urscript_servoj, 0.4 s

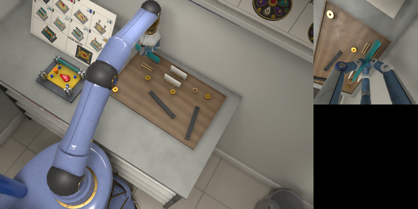R joints -12 54 -9 49 8 77 6, 674 83 1004, 1 0 -100, 100 -3 1, 0, tips 0 -11 146, 5 4 145, -7 4 145. Torso joints 563. Base. Camera 39 -266 2079, 38 15 -91, 53 -85 7
servoj([-0.2008, 0.9447, -0.1601, 0.8544, 0.1334, 1.3406, 0.1089])
rq_move(254)
set_thumb([0.000, -0.011, 0.146])
set_index([0.005, 0.004, 0.145])
set_middle([-0.007, 0.004, 0.145])
set_torso([0.563])
set_base([0.000, 0.000, 0.0000])

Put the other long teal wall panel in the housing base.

servoj([-0.3067, 0.7705, -0.1617, 1.1260, 0.1182, 1.2457, 0.1809])
rq_move(250)
set_thumb([0.000, 0.004, 0.138])
set_index([-0.012, -0.007, 0.133])
set_middle([0.009, -0.006, 0.133])
set_base([0.000, 0.000, -0.0001])
